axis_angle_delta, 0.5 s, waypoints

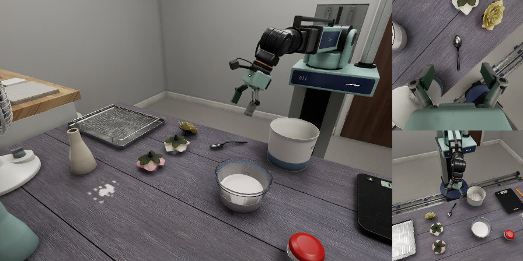R 662 -182 143, 31 -29 -91, -67 -74 0, 96. Camera 1318 62 442, -74 -47 -49, -54 84 -1

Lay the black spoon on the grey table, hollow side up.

done
